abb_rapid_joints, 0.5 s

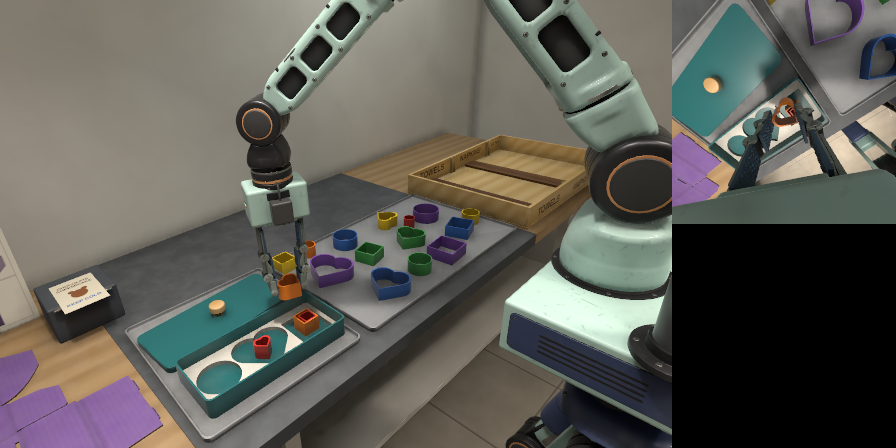R joints -24 33 10 102 -8 46 62, 445 262 107, -1 -1 -100, -40 -92 2, 38. Torso joints 399. Base. Camera -110 632 535, 67 -60 -44, -68 -73 -6
MoveAbsJ [-24.5,32.9,10.2,102.2,-7.8,46.5,62.0], vmax, fine, tool0;
g_MoveTo 37.7;
Set_torso [399.4];
Set_base [0.0,0.0,0.0];

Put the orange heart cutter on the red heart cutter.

MoveAbsJ [-38.2,38.4,4.8,96.1,-4.1,45.9,90.6], vmax, fine, tool0;
g_MoveTo 28.1;
